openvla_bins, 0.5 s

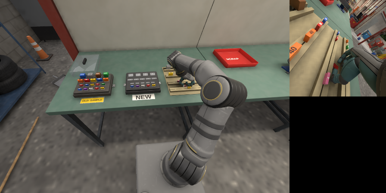R 261 -67 695, 0 62 78, 97 18 -14, 13, tips 14 22 90, 14 57 91, 6 37 63. Base. Camera 505, 0 -62 -78

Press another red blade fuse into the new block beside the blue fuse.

128 129 130 128 128 128 39 128 128 128 128 128 128 128 128 128 128 128 128
